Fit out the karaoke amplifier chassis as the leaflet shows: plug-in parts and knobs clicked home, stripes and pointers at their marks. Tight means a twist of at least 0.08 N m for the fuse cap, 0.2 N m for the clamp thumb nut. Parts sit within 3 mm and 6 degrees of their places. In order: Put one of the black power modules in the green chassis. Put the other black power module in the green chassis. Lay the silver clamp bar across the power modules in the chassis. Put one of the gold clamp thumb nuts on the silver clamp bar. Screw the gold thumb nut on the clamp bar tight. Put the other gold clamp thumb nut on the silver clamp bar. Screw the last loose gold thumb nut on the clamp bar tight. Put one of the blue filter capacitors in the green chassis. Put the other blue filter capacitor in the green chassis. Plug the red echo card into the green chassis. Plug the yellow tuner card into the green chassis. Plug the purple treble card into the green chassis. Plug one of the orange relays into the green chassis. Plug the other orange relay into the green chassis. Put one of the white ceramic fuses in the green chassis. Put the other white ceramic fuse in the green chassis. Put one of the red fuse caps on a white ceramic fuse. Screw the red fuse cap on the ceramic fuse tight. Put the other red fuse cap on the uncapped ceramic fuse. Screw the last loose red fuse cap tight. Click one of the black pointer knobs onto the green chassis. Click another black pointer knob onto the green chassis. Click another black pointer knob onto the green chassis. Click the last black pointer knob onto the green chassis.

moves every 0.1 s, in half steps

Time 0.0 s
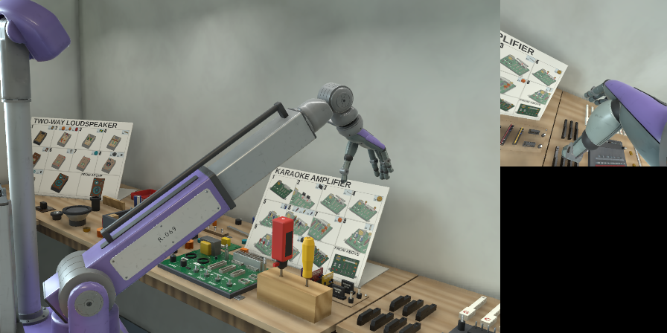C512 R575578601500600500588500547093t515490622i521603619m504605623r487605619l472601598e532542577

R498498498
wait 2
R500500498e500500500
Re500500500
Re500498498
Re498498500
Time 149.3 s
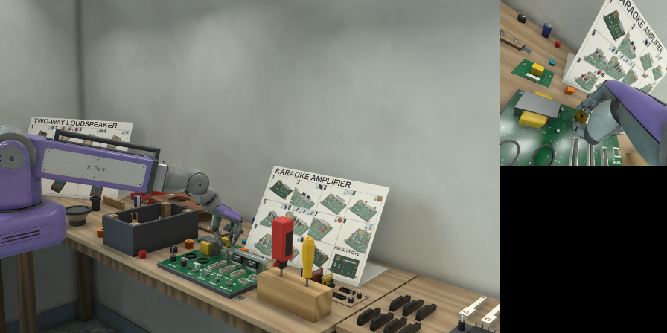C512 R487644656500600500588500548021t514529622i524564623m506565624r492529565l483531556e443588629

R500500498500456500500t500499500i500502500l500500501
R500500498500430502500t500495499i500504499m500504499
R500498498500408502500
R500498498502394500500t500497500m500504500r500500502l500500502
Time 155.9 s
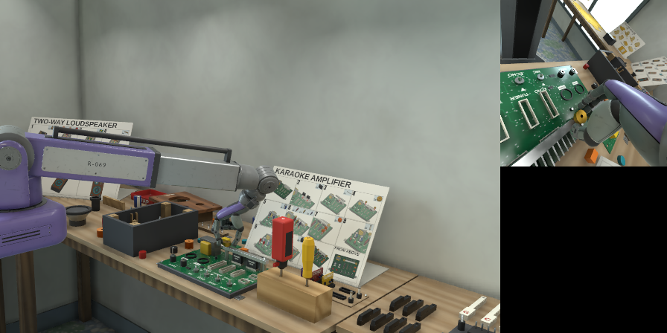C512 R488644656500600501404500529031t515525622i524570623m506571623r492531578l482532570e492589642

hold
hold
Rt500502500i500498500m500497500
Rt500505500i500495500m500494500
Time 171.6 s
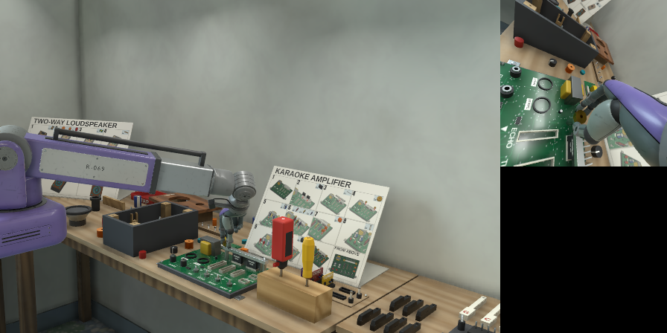C512 R488644656500600500472500596021t515528622i524564623m506564623r492531578l482532570e475589623

R498500498500536500500t501506499i499499500m500496499
R498498500500560500500t502518494i498493498m500490496r500499496l501500498
R498498500502576500500t504528489i497487496m499485494l501499496
R500498500502582500500t506530486i498484495m499484493r500499496l502499496
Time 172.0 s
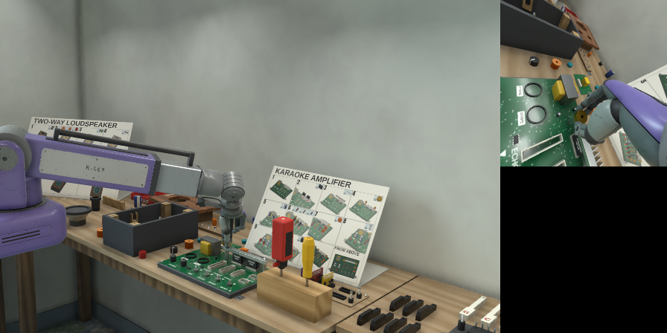C512 R487644656499600500508500600017t512530621i523562623m506562622r492531576l482532568e466589621

R500498500500584498500t508530486r500499496l502499496
R500498500500584498500t511530487r500499496l501500496
R500498500500584498500t514529487i497488496m500484492r500499496l501499496
R500496500500580498500t516529487m500483492r500499496l501499496
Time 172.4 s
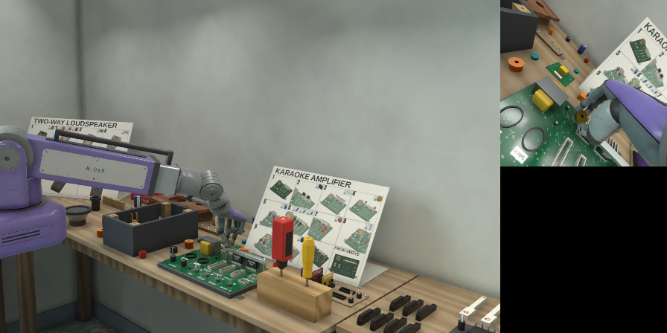C512 R488644656499600501561500579013t505533620i525560622m506562622r492530572l484531562e451588623

R498496500498560498500t518528487i496487496r500499496l501500497
R498496500498536498500t521528487r500499496l500500498
R500496498498524500500t522529486i496487496r500499496l500500498
R500498498500522500500
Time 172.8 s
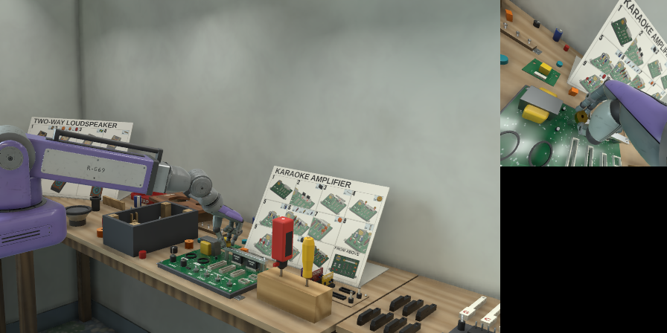C512 R487644656500600500582500557014t508532621i525560622m507563623r492528568l484530559e445588627

R500498498500500500500t518530485m498481491r500500496l500501499
hold
R500498498500494500500t519530485i496486495
hold
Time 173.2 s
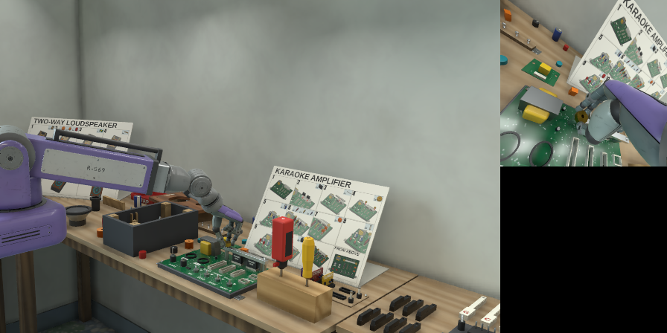C512 R487644656500600500582500557015t509532621i525560622m506564623r492528565l483531557e445588627

hold
R504498498t515528487i497488496m499483492r500500498
Rt508513496i498494499m500492497r500500499
R504498498498502498500t499500500i500501500m501500500r500500501
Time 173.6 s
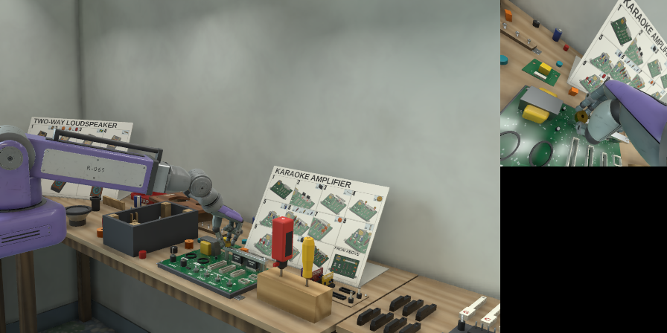C512 R487644656499600500582500558015t510532621i525560622m505563623r492528565l483531557e445588627

Rm501501500r500500501
R502496498t500500499m500501500
R502492498i500501500m500502500r500500499
R500474498t501500499i500503500m500503500
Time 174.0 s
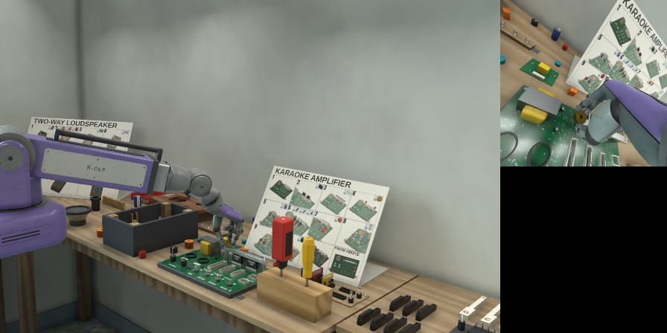C512 R488643656500600500582500557020t509529621i525562623m506565623r492528566l483531557e445587627

R500452500t502495500i500510500m500506500r500500501l500500502
R498430500t504491500i499512500m500508500r500500503l499501505
R500412500t504493501i499508500m500506500r499502506l499500506
R500402498i499503500r499502506l500501509
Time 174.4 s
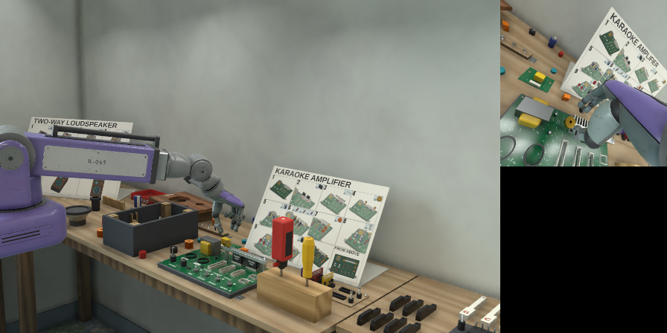C512 R488631656500600500582500557036t513522621i525573623m506573623r492529569l482531561e444577627

R500400498i499499500r499501505
R500406498t501501500i499499500r500501503l500501504
R500418500r500501503l500501502
R500448500r500501503l500501502
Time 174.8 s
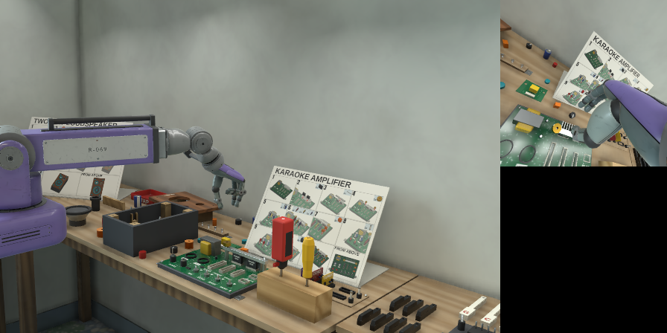C512 R488612656501600500582500557036t514522622i524573623m506573623r492531575l482532567e444562627

hold
Rl500500503
hold
Rl500500501
Rl500500501
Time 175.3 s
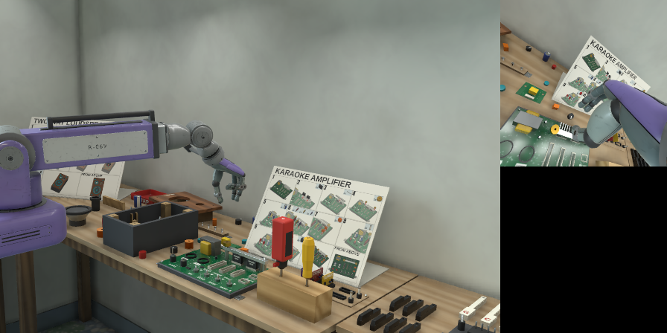C512 R488609656500600500582500557036t515522622i524573623m506573623r491531578l482532570e444560627

B501500500
B507498500
B518495500
B531492500
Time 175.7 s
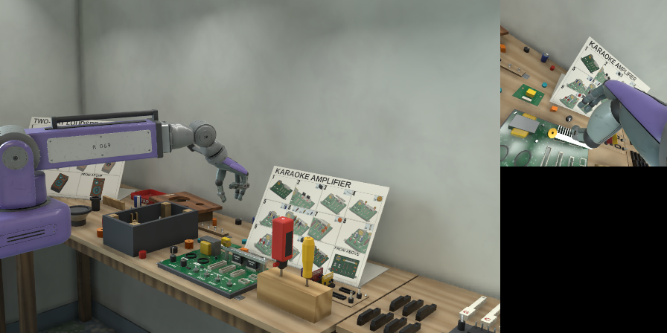C512 R492609659501600500582500557036t515522622i524573623m506573623r491531578l482532570e447560629

B543489500
R504502502 B550486500
B555485500
B555485500
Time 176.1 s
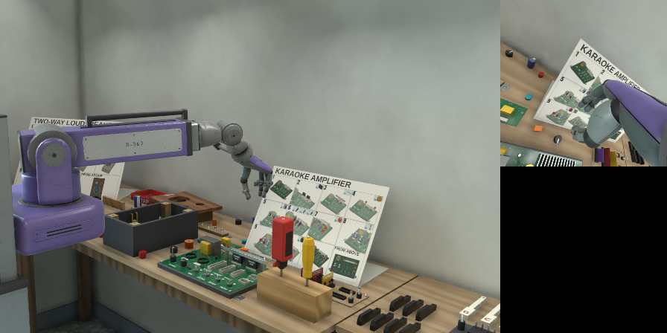C512 R511609670500600500582500557036t515522622i524573623m506573623r491531578l482532570e465560639

B551487500
B543489500
B533491500
B522494500
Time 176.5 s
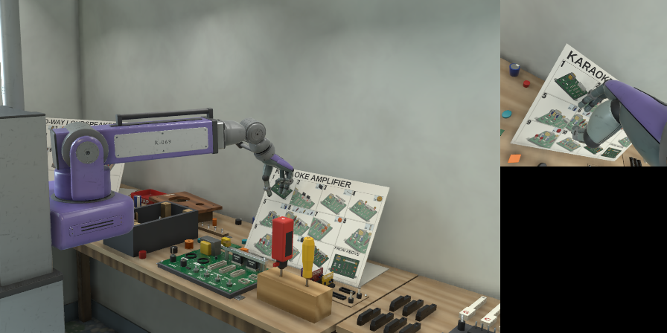C512 R526610680500600499582500557036t515522622i524573623m506573623r491531578l482532570e481560649

hold
hold
hold
hold
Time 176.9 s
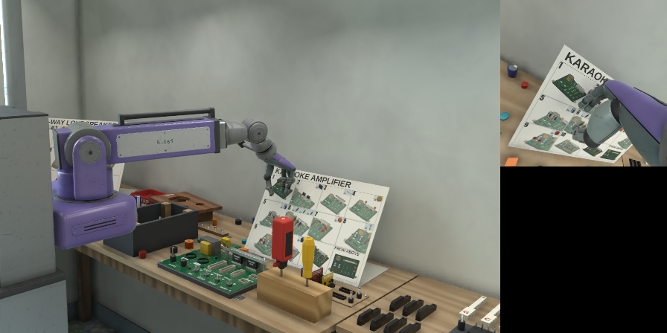C512 R527609680500600500582500557036t515522622i524573623m506573623r491531578l482532570e483560651

R498474508500498500500
R487448522500494500500
R474444551500488500500
R463458581500484500500
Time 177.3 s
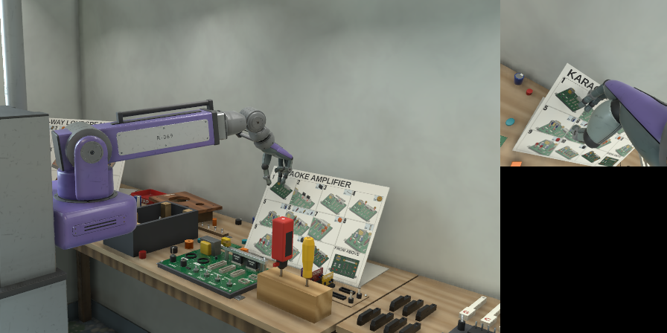C512 R524602685500600499580500560036t515522622i524573623m506573623r491531578l482532570e482554654

R454476598500480500500
R448490600500478502500
R437496592502474502500
R421498585502472500500
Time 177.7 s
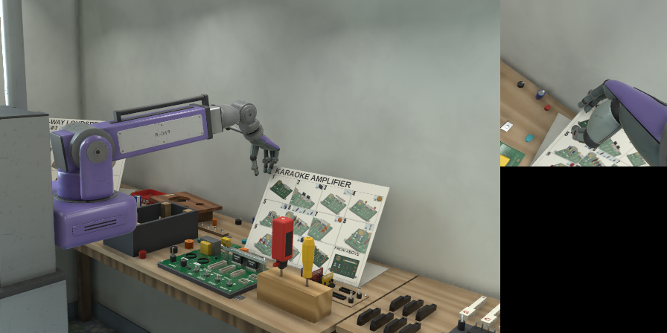C512 R512599707500600499568501573036t515522622i524573623m506573623r491531578l482532570e477551668

R409500577502468500500
R403500571502464500500
R400502564502458502500
R396504558502456502500
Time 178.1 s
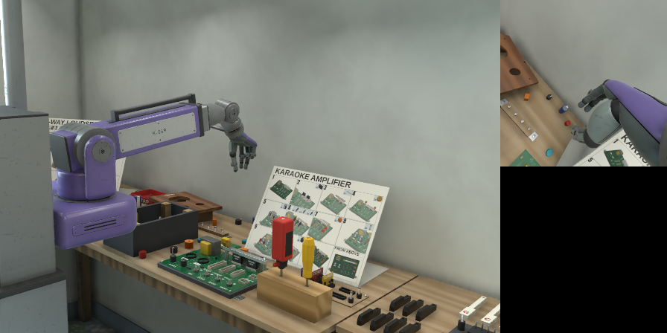C512 R495599720501600499551500586036t515522622i524573623m506573623r491531578l482532570e466552677

R394506554502450502500
R392506550502446502500
R390508546500440502500
R388510544500436502500
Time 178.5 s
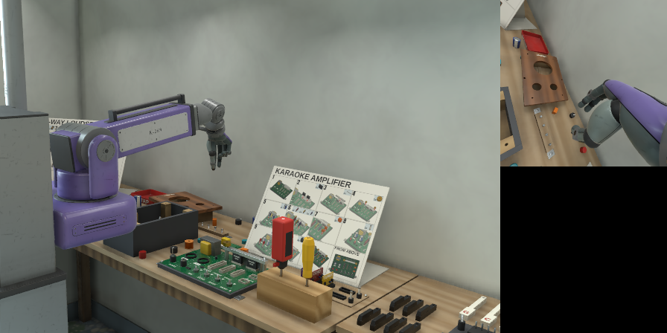C512 R474600731501600499516501599036t515522622i524573623m506573623r491531578l482532570e456553684

R388514540502432502500
R389516534502428504500
R391518526500428504500
R393520520500426502500
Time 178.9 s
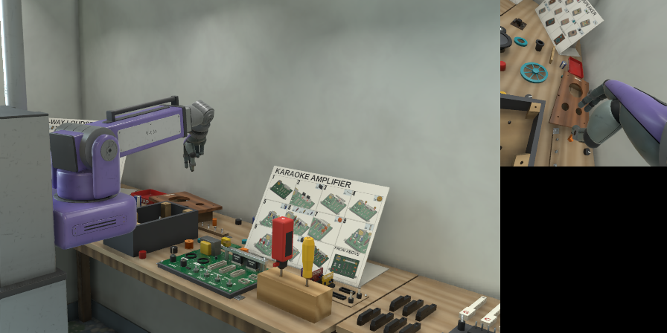C512 R449604739501600499463501593036t515522622i524573623m506573623r491531578l482532570e450555692

R394524510502426502500
R394526502502424504500
R400528494500426504500
R402532488500426502500
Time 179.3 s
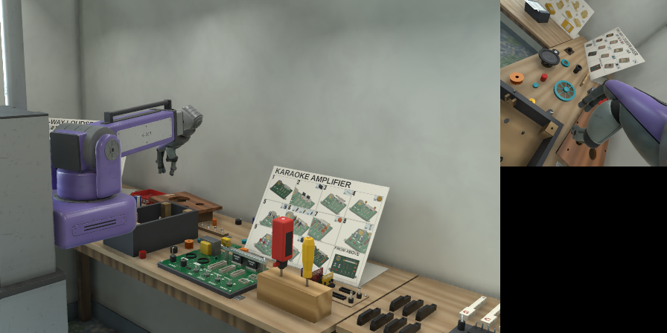C512 R430609740501600500426501567036t515522622i524573623m506573623r491531578l482532570e442559702

R409536483500426502500
R415538477500426502500
R421544469498426502500
R429546465498426502500
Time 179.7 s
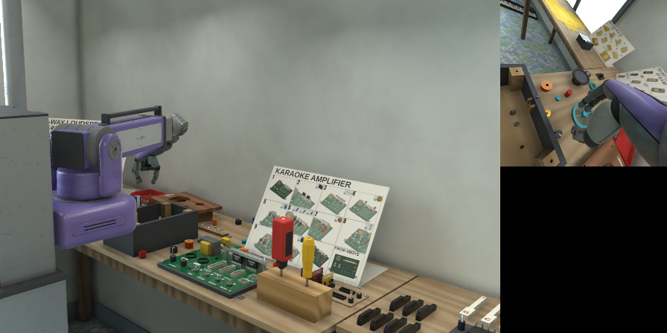C512 R411618736501600500401501516036t515522622i524573623m506573623r491531578l482532570e431566710

R439552468498426502500
R449554476500426502500
R461560483500426502500
R470562491498426502500
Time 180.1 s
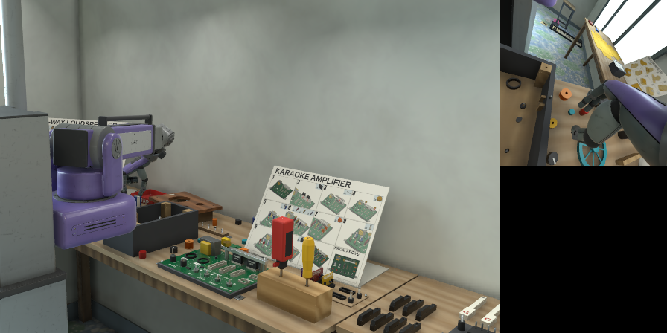C512 R401628732501600501404501472036t515522622i524573623m506573623r491531578l482532570e421575718

R480562495498428502500
R488560500500432500500
R494558498500448500500
R498550498500466500500
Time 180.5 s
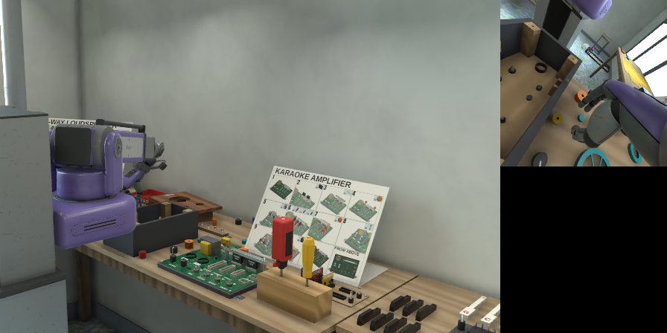C512 R398642731500600500428500430036t515522622i524573623m506573623r491531578l482532570e413586728

R500532498500484500500
R500514498
R500504498
hold
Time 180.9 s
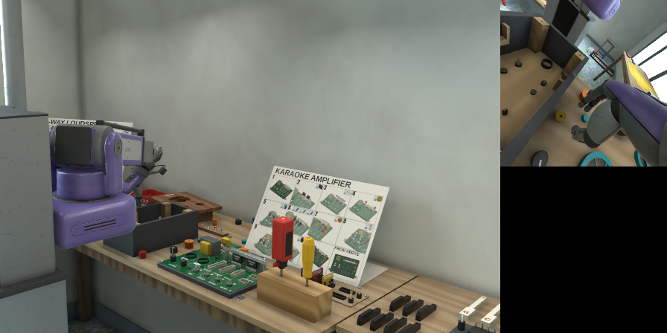C512 R398645731500600500432500427036t515522622i524573623m506573623r491531578l482532570e411590730

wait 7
R502500498
hold
hold
hold
R502484498
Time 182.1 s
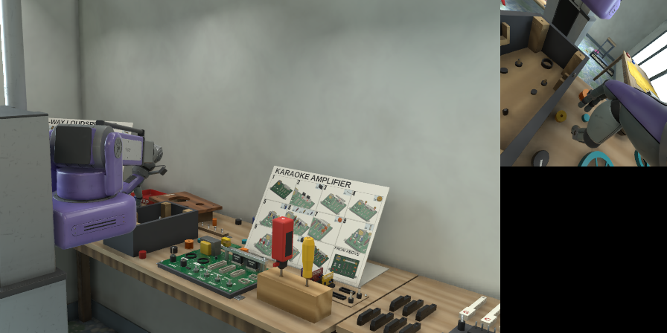C512 R398645731500600500432500427036t515522622i524573623m506573623r491531578l482532570e411590729

R502470498
R500458498
R500458498
R500470498
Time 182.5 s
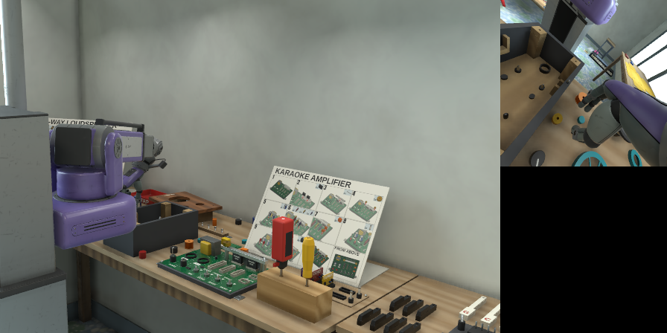C512 R398638731500600500432501427036t515522622i524573623m506573623r491531578l482532570e412584729

hold
hold
hold
B500503500
